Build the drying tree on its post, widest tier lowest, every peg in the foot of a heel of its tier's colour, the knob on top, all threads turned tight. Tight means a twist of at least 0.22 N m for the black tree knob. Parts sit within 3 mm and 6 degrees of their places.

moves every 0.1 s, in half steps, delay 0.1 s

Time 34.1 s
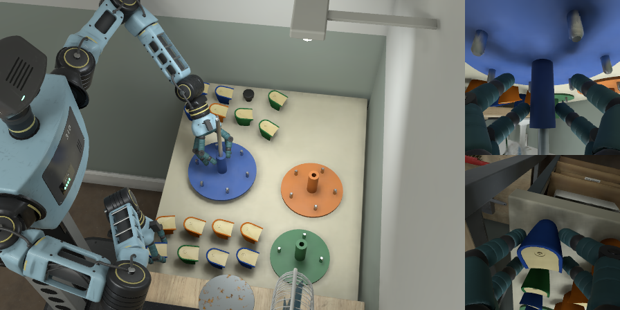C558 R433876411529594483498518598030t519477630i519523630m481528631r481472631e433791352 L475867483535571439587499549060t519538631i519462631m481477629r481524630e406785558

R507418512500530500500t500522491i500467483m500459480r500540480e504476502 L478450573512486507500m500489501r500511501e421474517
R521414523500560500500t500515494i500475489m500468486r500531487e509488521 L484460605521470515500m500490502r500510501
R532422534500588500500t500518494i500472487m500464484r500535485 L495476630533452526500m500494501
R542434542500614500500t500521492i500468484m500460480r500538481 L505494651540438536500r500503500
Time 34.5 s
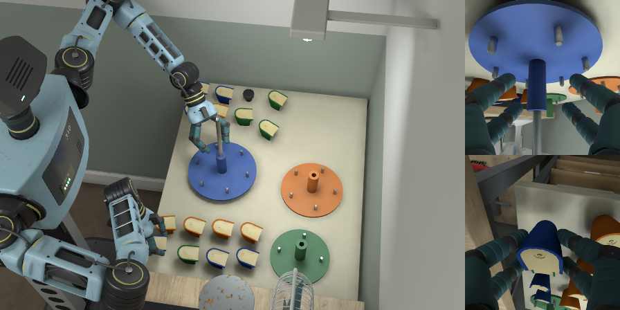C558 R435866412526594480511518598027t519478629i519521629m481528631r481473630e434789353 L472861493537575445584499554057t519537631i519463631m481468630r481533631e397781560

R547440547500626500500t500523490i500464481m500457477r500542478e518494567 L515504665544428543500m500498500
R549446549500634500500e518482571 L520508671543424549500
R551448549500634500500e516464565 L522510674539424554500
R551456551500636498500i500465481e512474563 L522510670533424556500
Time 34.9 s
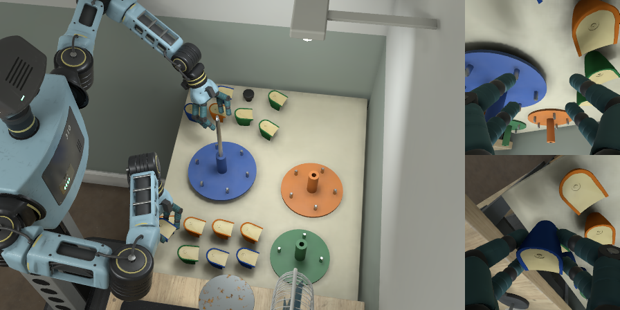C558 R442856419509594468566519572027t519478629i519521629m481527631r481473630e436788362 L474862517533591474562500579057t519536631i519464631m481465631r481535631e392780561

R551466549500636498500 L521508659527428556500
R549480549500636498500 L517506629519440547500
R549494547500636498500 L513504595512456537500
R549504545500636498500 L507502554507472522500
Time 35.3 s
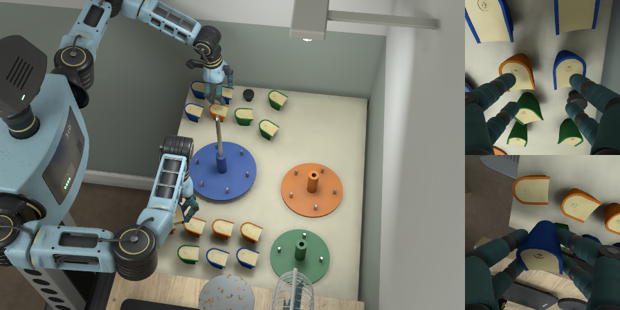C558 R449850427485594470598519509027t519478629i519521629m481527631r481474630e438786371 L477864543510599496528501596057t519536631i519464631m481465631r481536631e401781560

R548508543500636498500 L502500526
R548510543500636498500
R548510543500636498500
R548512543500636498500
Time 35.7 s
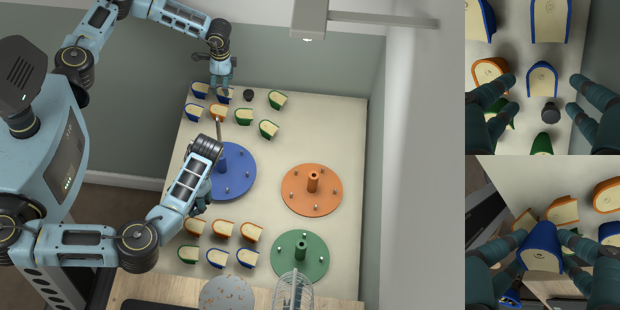C558 R458851436467594490573518435027t519478629i519521629m481527631r481474630e437790375 L477864550500600499516501599057t519536631i519464631m481465631r481536631e406782559

R548512543500636498500
R548512543500636496500e495528488
R548512543500636496500e495524484
R545512545500638496500
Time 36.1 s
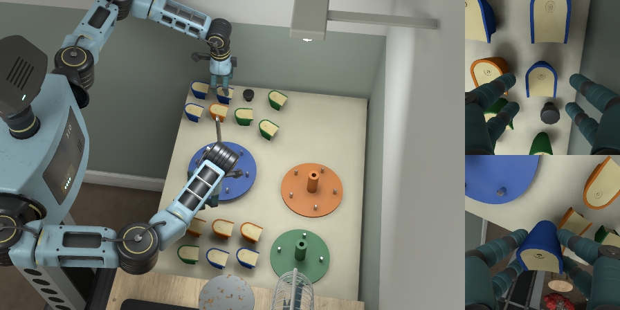C558 R465853444469594513511517402027t519478629i519521629m481527631r481474630e437794374 L477865550500600500516500599057t519536631i519464631m481465631r481536631e406782559

R545510545502638496500
R543510547502638498500
R543510547502636498500
R541510546502632498500
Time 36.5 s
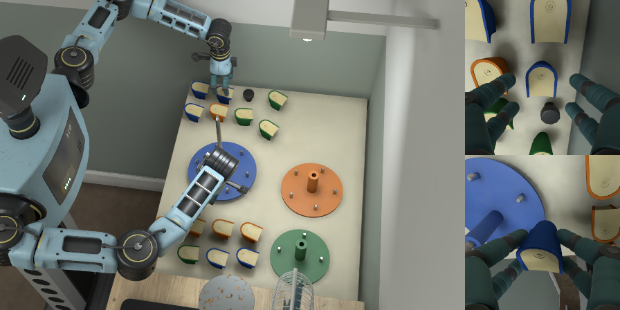C558 R472855450484595528450517415027t519478629i519521629m481527631r481474630e436795372 L477864550500600500516500599057t519536631i519464631m481465631r481536631e406782559

R538508544502624496500
R530506538502602496500
R522504527500576496500
R511502517500546498500
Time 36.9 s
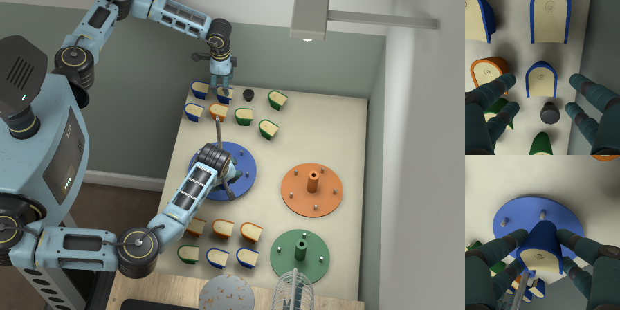C558 R479856457506595532408517465027t519478629i519521629m481527631r481474630e437794374 L477865550500600500516500599057t519536631i519464631m481465631r481536631e406782559

R506500506500524498500
Rt500520492i500468484m500460479r500539481
Rt500514495i500476490m500468486r500531487
hold
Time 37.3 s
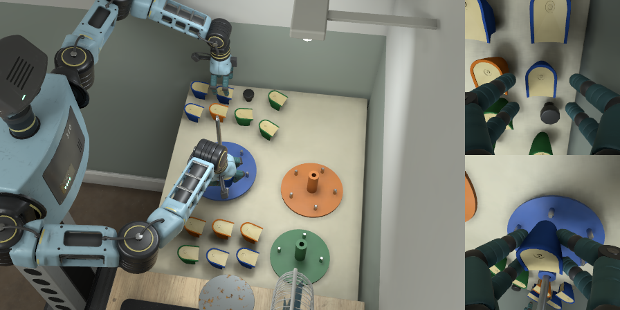C558 R481857460513594530403518484027t519478629i519521629m481527631r481473630e437794376 L477865550500600500516500599057t519536631i519464631m481465631r481536631e406782559

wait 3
L498498500
L500500502
hold
L498500500
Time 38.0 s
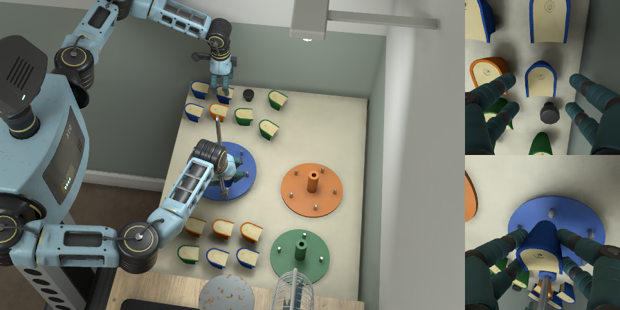C558 R481857460513594530403518484028t519478629i519521629m481527631r481473630e437794376 L478865551500600500516500599057t519536631i519464631m481465631r481536631e406782559

hold
hold
R496512498500502502500 L498500496t500499500i500501500m500501500r500499500
R496526498500504502500 L498504494502500500500t500495500i500507500m500507500r500493500
R496542498500504504500 L500514492t500499500i500501500m500501500r500499500
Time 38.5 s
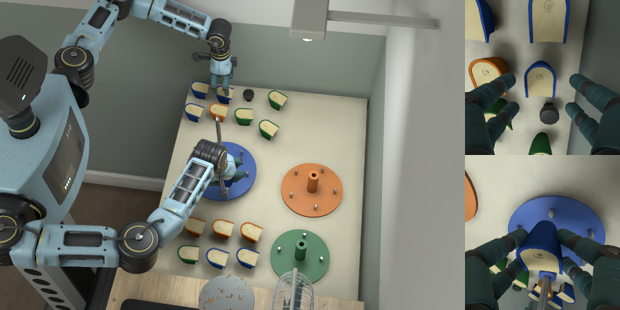C558 R481857460513595530403518485028t519478629i519521629m481527631r481473630e437795377 L478865550500600500516500599056t519536631i519464631m481465631r481535631e406782558

R496548498 L500524494t500494499i500509499m500508499r500491499
R498542498 L498540496t500501500i500499500m500498500r500502500
R496536498500502500500 L498550496
R498532498 L496552498
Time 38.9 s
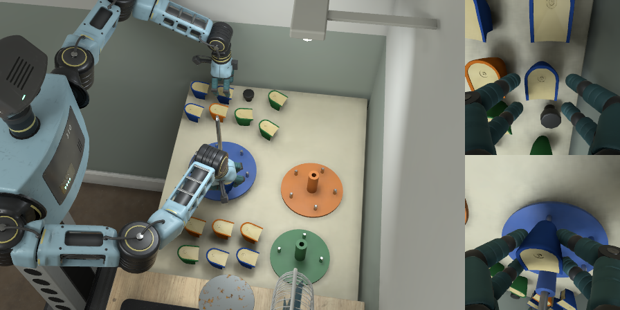C558 R481864460512595530402516486028t519478629i519521629m481527631r481473630e436797378 L478868550500600500516500599046t519532631i519469631m481470631r481530630e408783558

R496534498 L498542498
R498534498 L496526498
R496532498i501477490m501468486r501531487 Li500499500m500499500
R498522498
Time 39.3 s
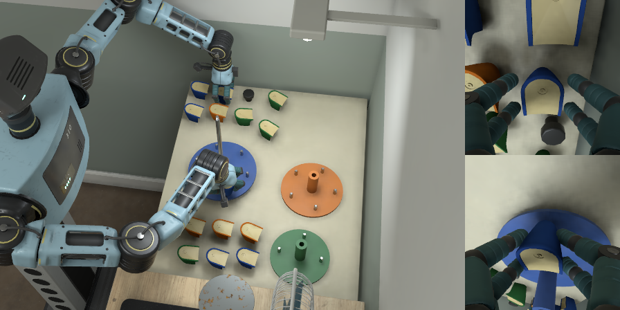C558 R481870460512595530402516487028t519478629i519521629m481527631r481473630e435801380 L478876550500600500516500599052t519534631i519466631m481466631r481534631e410784557

R496514498
hold
hold
hold
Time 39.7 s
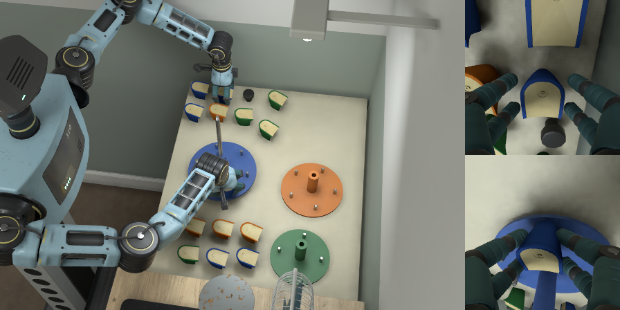C558 R481872460512595530402517487028t519478629i519521629m481527631r481473630e434801380 L478876550500600500516499599052t519534631i519466631m481466631r481534631e410784557

R498498498t499511497i501482494m501475491r501524492 Lt500494500i500506500m500506500r500494500
R498496498t500504499i500494498m500491498r500508498 L498496498t500488500i500512500m500512500r500488500
Rt500499500i500501500m500501500r500499500 Lt500488500i500512500m500512500
R498494498t500497500i500503500m500503500r500497500 L498492498t500498500i500501500m500501500r500499500
R498484498t500495500i500504500m500505500r500496500 L498478498t500496498i500509497m500511497r500489497
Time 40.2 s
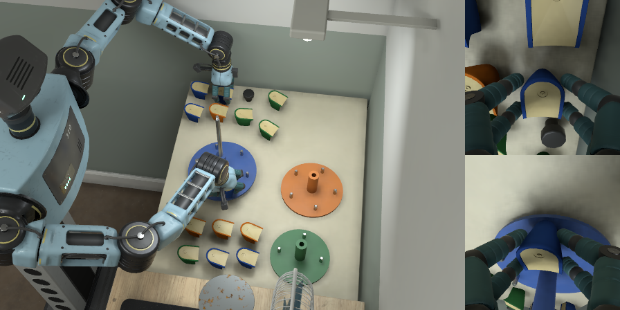C558 R481872460512595530402517487030t519477629i519523630m481529631r481472630e434801380 L478876550500600500516500599034t519525631i519474631m481471631r481528631e410784557

R496468496498498500500t500486501i500515501m500511500r500489500 L498460496500502500500t500485494i500525490m500529489r500471489
R495444486496492500500 L497434480500512500500t500474488i500539479m500543478r500457478
R494430472490484499500t500491501i500511501m500505500r500494500 L493416455500528500500i500538479m500543477r500457477
R491434439478464499500 L489412413500556500500i500536480
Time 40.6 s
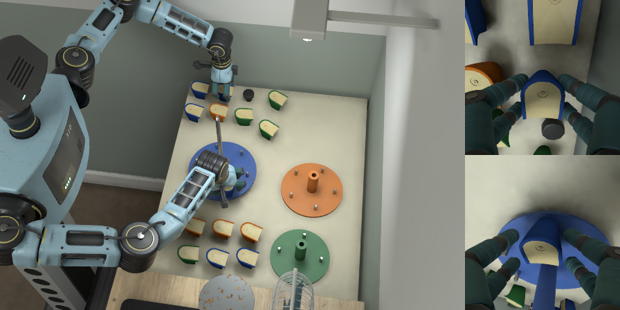C558 R481867459512595529403517485056t519463631i519535631m481538631r481462631e436798378 L478870548500600500519500598024t519520629i519480629m481474631r481527631e407783558

R489454405464442496500 L485422375500582500500t500480492i500533482m500542477r500457476
R485480375452424491500 L481438343500606500500
R482500355445414487500 L478454324500618502500t499481492
R479514345443408479500 L478468318500622502500
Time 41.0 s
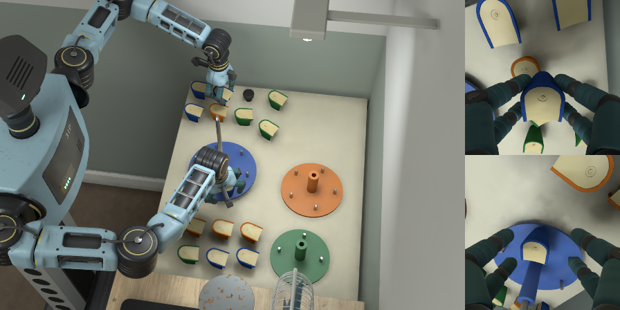C558 R480861447509598517410515460060t519462631i519538631m481539631r481461631e437793373 L476859533501600501551499586022t519519628i519481629m481474630r481526631e407782558

R479522341443408473500 L478480324498618502500e574508472
R477526342448410467500 L480490353498598500500e570504470
R477526348454416463500 L484494389498574500500
R479522377466430468500 L488496433498544500500
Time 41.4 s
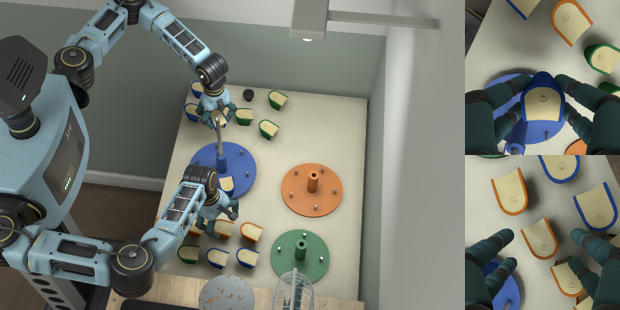C558 R478863423520598495441508420060t519462631i519538631m481539631r481461631e436787360 L474856507500600501591500540022t519519628i519481629m481474630r481526630e416783555

R481516407475448475500 L492498465t500483494i500530485m500540480r500460479
R487510445487468485500 Lt500489497i500521491m500532487r500467486
Lt499490497m500531487r500468486
L498498500500502500500
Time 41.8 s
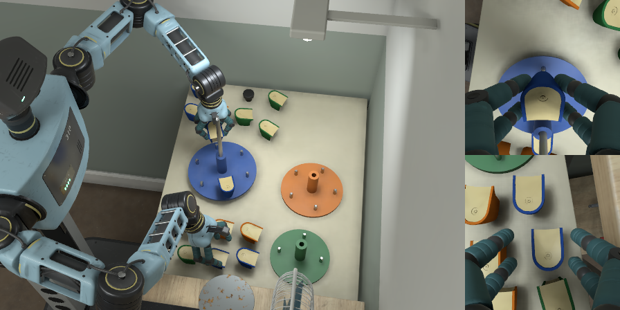C558 R476866407538592489470501405060t519462631i519538631m481539631r481461631e432783347 L472855498500600500597500522022t519520629i519481629m481474630r481527631e421783553

Lt499489496
L498498498
L498498498
L498500498
R496512500 L498512500
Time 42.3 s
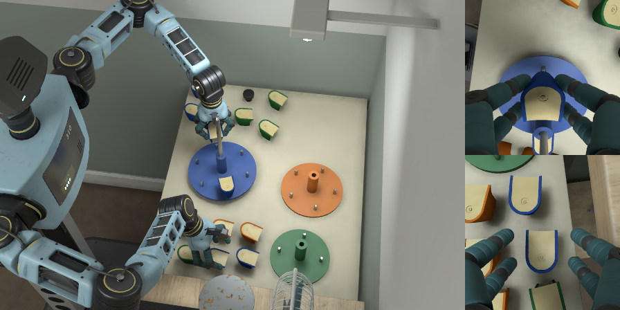C558 R476866405539591489473500404060t519462631i519538631m481539631r481461631e432783346 L473855499500600500598500521023t519520629i519481629m481474630r481527631e421783553

R498526500500502498500 L498528502
R498544500 L498542502498498498500
R498554500 L498548502
R496552500 L498544500t500487496i500523490m500534485r500465484
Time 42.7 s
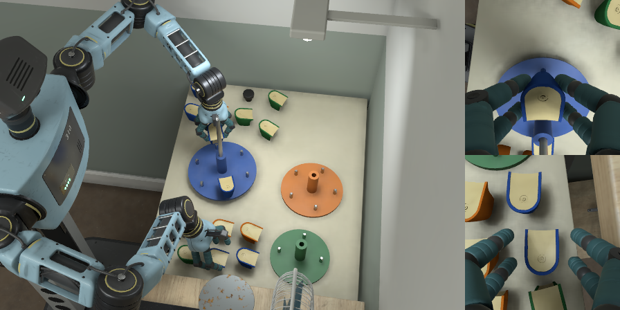C558 R476870406539591489472500404060t519462631i519538631m481539631r481461631e432785347 L473859499500600500598500522023t519520629i519481629m481474630r481527631e421784552

R496542500500500500500 L498536500t500485494i500527487m500537482r500462481
R496526500 L498532500t499482492i500531484m500541478r500458477
L496532500t499487496i500523490m500534485r500465484
L496534498t499490497i501521491m501532486r500467485
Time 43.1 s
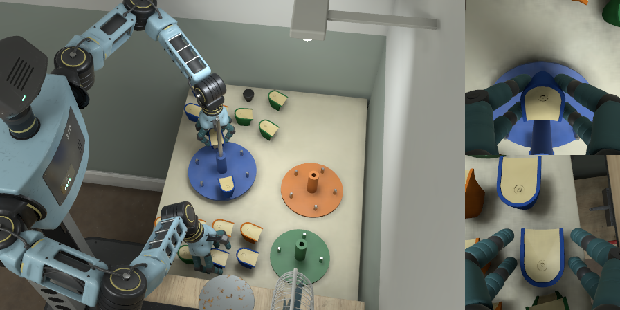C558 R475877406539591489472500404060t519462631i519538631m481539631r481461631e432789349 L473865499501600499598499522022t519519628i519481629m481474630r481526630e422786552

L496532498
R498500498 L498524498r501467486
hold
hold
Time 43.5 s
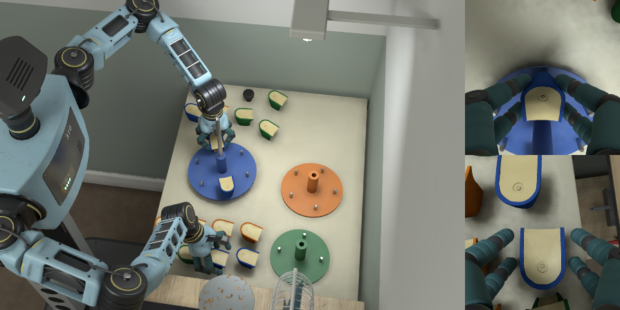C558 R475877406539591489472500404060t519462631i519538631m481539631r481461631e432789349 L473871499501600499598499522023t519520629i519481629m481474630r481527631e423787551

hold
hold
R498498498t500512500i500488500m500488500r500512500 Lt500495499i500511497m500517495r500482495
R498496498 Lt500499500i500499500m500499500r500499500
Rt500512500i500488500m500488500r500512500 L498496500t500502500i500498500m500498500r500502500
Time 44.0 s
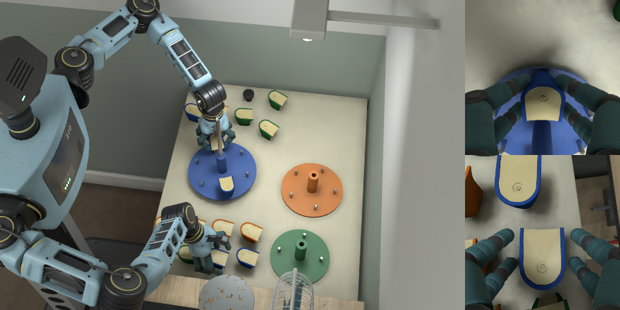C558 R475878406539591489472500404057t519464631i519537631m481537631r481463631e432789349 L473871499501600499598499522023t519520629i519481629m481474630r481527631e423787551

Rt500510500i500489500m500489500r500511500 L498494498t500504500i500496500m500496500r500504500
Rt500510498i500483496m500485496r500514497 L498482498t500512501i500488501m500491500r500510500
R498494498t500521492i500466486m500471487r500529488 L496468500500498500500t500514501i500485501m500490500r500511500
R498482498t500530486i500454475m500461478r500537479 L492448508500492500500t500511501m500495500r500505500
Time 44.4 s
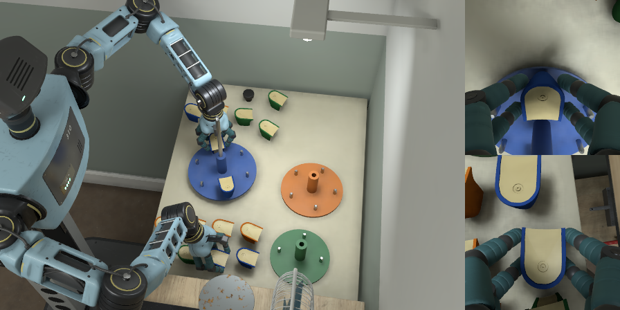C558 R475877406539591489472500404040t519473632i519529632m481524631r481477631e432789349 L473871499501600499598499522033t519525629i519476630m481469631r481531631e423787551

R496464502t500524490i500462482m500471486r500529486 L485436521500480500500i500494501
R493440516500492500500t500520493i500467486m500476490r500523490 L469444548502454500500
R490422535500482500500 L454466575502430502500
R482424571500464500500 L438492601500406502500
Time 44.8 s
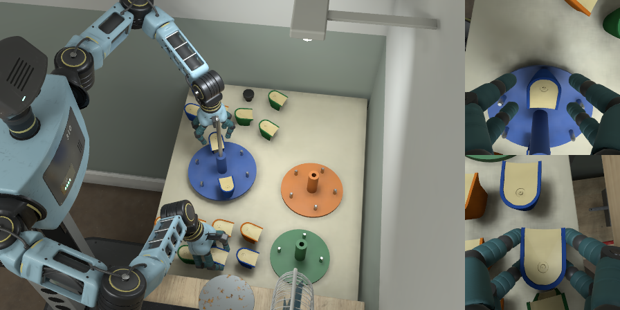C558 R475873406539591489473500404038t519474630i519528631m481522630r481479630e432787348 L471862502501600499595499531055t519536630i519464631m481464631r481537631e418785554

R476434607500446500500t500523492i500463483m500472487r500528488e520460543 L429508616500394502500t499500501
R468450638500430500500t499526490i500459480m500468484r500531485 L427518622500388502500
R465460656500422500500t499529488i500456476m500464480r500535481 L429520616502392502500
R462468666500416500500 L440516595502410502500
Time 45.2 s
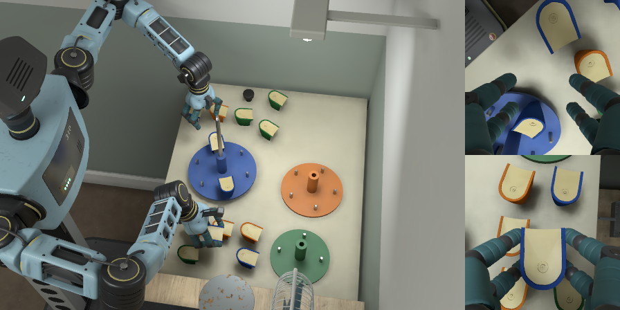C558 R472862420541591498496500400038t519474630i519528631m481522630r481478630e434781353 L461862519501600499567500574056t518536631i519464631m481464631r481537631e401781560

R462472668500416500500 L456512570502432502500
R462478666502416500500 L472506542502460500500
R465484658502420500500
R470490631502434500500
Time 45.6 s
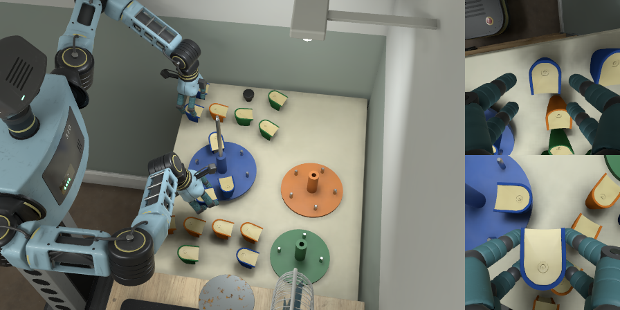C558 R467858446537592515539499408038t518474630i519528631m481522630r481479630e438780367 L454865532500600500530500595055t518536631i519464631m481464631r481537631e390778561

R478494597502450500500 L496498500500498500500
R485496557502470500500 L498498498
hold
hold
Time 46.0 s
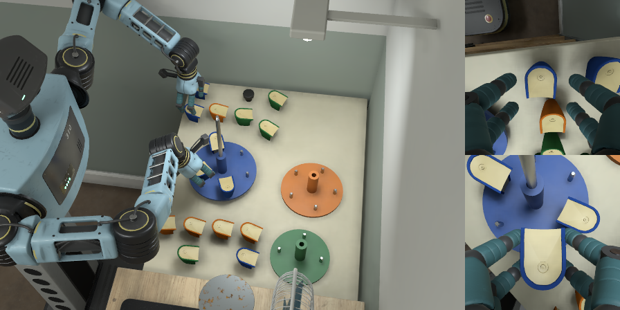C558 R463857464531592526565499424038t518474630i519528631m481522630r481479630e438781378 L453865533500600500527500596055t518536631i519464631m481464631r481537631e389778561

hold
hold
R498514500498500500500 L500512498t500503500i500497500m500497500r500502500
R500528500496498502500 L500526496
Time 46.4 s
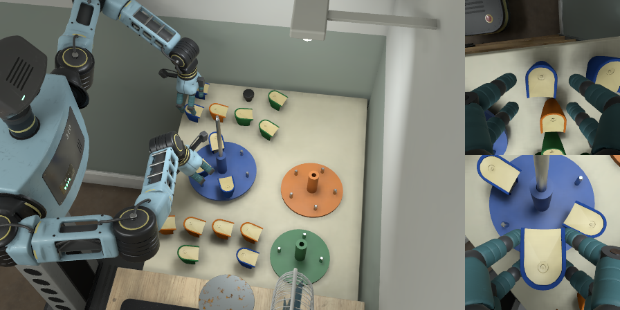C558 R463857466530592527567500426038t518474630i519528631m481522630r481479630e438781379 L453865533500600500527500596055t518536631i519464631m481464631r481537631e389778561

R498540500494498504500 L500544494
R498544500494498504500 L500554494
R498540498 L498552496i500499500
R498536498 L498542498
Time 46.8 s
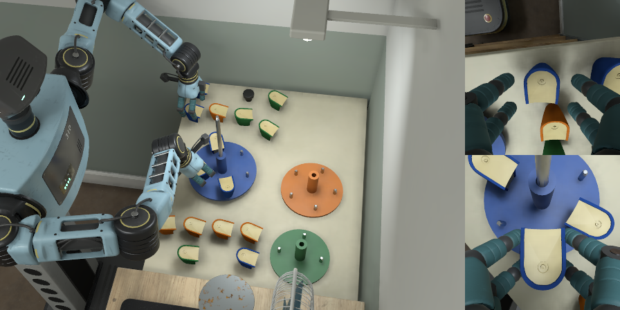C558 R463862466528593525568499427038t518474630i519528631m481522630r481479630e438784381 L454870532500600500527500596061t518539631i519462631m481461631r481538631e392779561

R498532498t500523491i500463482m500472487r500527488 L498526500
R496534498t500520493i500467486m500477490r500522491
R496534498 L498504498
R496532498
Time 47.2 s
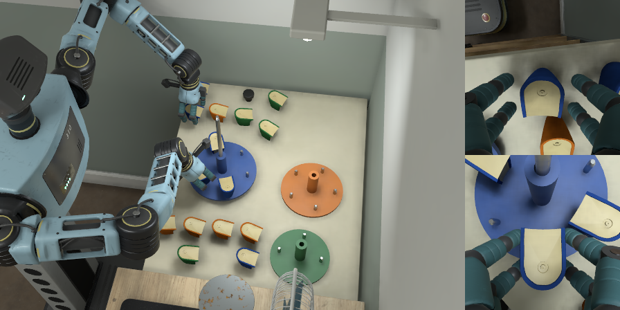C558 R463868466528593524568498427038t518473630i519528631m481522630r481478630e438787382 L454876532500600500527500596061t518539631i519462631m481461631r481538631e395780561

R498524498
hold
hold
hold
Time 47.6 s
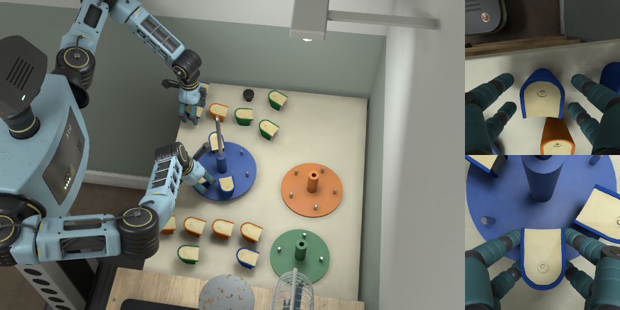C558 R463872466528593524568498427038t518473630i519528631m481522630r481478630e437790383 L454876532500600500527500596061t518539631i519461631m481461631r481538631e395780561

Rt500517495i500472490m500480493r500519493 Lt500494500i500506500m500506500r500494500
R498498498t500506499i500490498m500493498r500507498 L498496500t500488500i500512500m500512500r500488500
Rt500499500i500501500m500501500r500499500 Lm500512500r500488500
R498496498t500497500i500503500m500503500r500497500 L498494498t500488500i500512500m500512500r500488500
R498482498t500495500i500505500m500505500r500495500 Lt500494500i500506500m500510500r500493500
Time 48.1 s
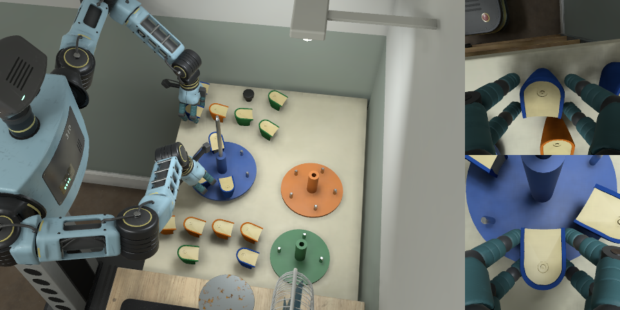C558 R463872466528593524568498427041t518472630i519529631m481523630r481477630e437790383 L454876532500600500527500596043t518529631i519470631m481470631r481530631e395780561

R498464498t500491500i500508499m500513500r500487500 L498494498t500494500i500506500m500499500r500501500
R498436498500506500500i500507500r500488501 L498482498t500498499i500502499m500502499r500497499
R500418494498516502500t500496501i500503500m500508501r500492501 L498464498502502500500t500487496i500519494m500520494r500479494
R505418488496540504500 L502436492502510500500t500477490i500535484m500537485r500463484e478498503
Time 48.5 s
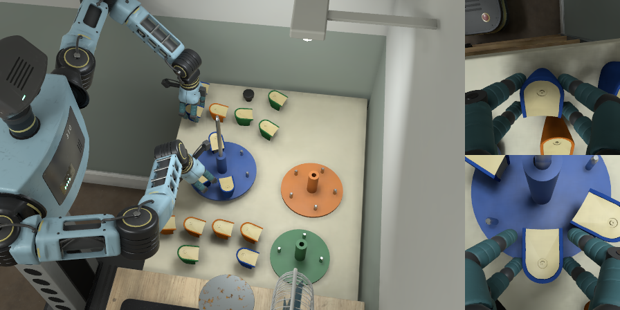C558 R463868466528593524568498426056t518464630i519536631m481533630r481468630e438787382 L454875532500600500527500596033t518524632i519475632m481470631r481529632e395780561

R509432478494566508500e501462522 L511410483500522500500t500470485i500544474m500546475r500454475
R514454473491592512500t500501500 L528394466500548500500
R518470467491612514500 L545392451500574500500
R522484463493622516500 L560404435500600500500t500474487m500545475
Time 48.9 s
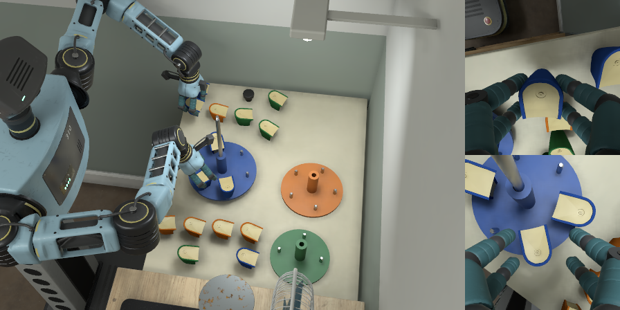C558 R464857463530595513545498410057t518463631i519536631m481536631r481464631e438781384 L455864530500600500536500593027t518520630i519477631m481473631r481526631e392779561

R522488461495628516500 L570420426500614500500t500475488
R522494459499628516500 L573448420500620500500
R521498457499630516500 L573474416500622500500
R519506457501630514500 L573498416500624500500e608514466
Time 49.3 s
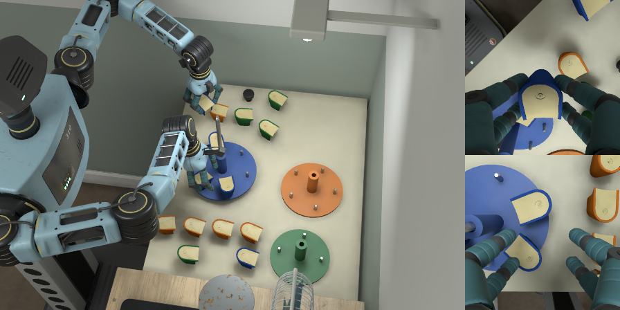C558 R468855457523597492480497402056t518464631i519536631m481536631r481464631e437782389 L466851520500600500580500560026t518519629i519477631m481473631r481526631e402780560

R517512457503630512500 L573510416500624500500e606510460
R515518457503630512500 L573516418500624500500
R515520455505630510500 L575518420500624498500
R515520453507630510500 L573518422500620498500
